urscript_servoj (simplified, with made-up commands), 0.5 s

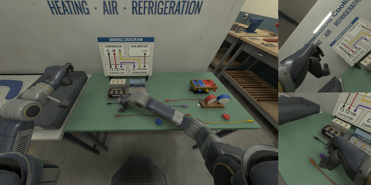R joints 16 45 -71 95 34 -62 53, 459 119 35, -14 42 -89, 93 36 2, 17, tips 17 25 106, 17 70 108, 6 43 74, -10 40 66, -22 39 60. L joints 95 50 -70 121 57 -33 -9, 512 335 272, 82 1 -58, -56 24 -79, 17, tips 17 -25 107, 17 -69 108, 6 -43 74, -10 -40 66, -21 -39 60. Torso joints 530. Base. Camera 112 0 570, 67 -2 -74, -2 -100 0
right: servoj([0.2744, 0.7856, -1.2476, 1.6510, 0.5865, -1.0814, 0.9304])
right: rq_move(210)
right: set_thumb([0.017, 0.025, 0.106])
right: set_index([0.017, 0.070, 0.108])
right: set_middle([0.006, 0.043, 0.074])
right: set_ring([-0.010, 0.040, 0.066])
right: set_little([-0.022, 0.039, 0.060])
left: servoj([1.6565, 0.8640, -1.2267, 2.1177, 0.9868, -0.5745, -0.1580])
left: rq_move(210)
left: set_thumb([0.017, -0.025, 0.107])
left: set_index([0.017, -0.069, 0.108])
left: set_middle([0.006, -0.043, 0.074])
left: set_ring([-0.010, -0.040, 0.066])
left: set_little([-0.021, -0.039, 0.060])
set_torso([0.530])
set_base([0.000, 0.000, 0.0000])

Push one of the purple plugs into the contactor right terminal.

right: servoj([0.2478, 0.7761, -1.2443, 1.6248, 0.5749, -1.0792, 0.9505])
right: rq_move(214)
right: set_thumb([0.017, 0.027, 0.106])
right: set_index([0.017, 0.068, 0.108])
right: set_middle([0.006, 0.043, 0.075])
right: set_ring([-0.010, 0.040, 0.065])
right: set_little([-0.021, 0.039, 0.060])
left: servoj([1.6570, 0.8636, -1.2280, 2.1171, 0.9879, -0.5732, -0.1597])
left: set_thumb([0.017, -0.024, 0.106])
left: set_middle([0.006, -0.043, 0.075])
left: set_ring([-0.010, -0.040, 0.067])
